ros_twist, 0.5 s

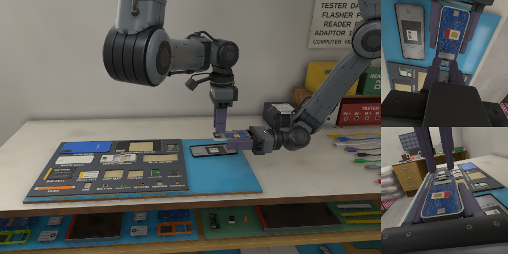R 166 -7 100, 37 93 1, 93 -37 0, 49. L 179 21 148, -1 -1 -100, -93 36 0, 20. Base. Camera -499 472 499, 81 -42 -40, -46 -89 1

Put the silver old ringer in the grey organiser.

right_twist: {linear: {x: 0.000, y: 0.000, z: 0.000}, angular: {x: 0.00, y: 0.00, z: 0.00}}
right_gripper: {position: 0.035}
left_twist: {linear: {x: -0.006, y: 0.000, z: -0.036}, angular: {x: 0.00, y: 0.00, z: -0.02}}
left_gripper: {position: 0.020}
cmd_vel: {linear: {x: 0.000, y: 0.000}, angular: {z: 0.000}}
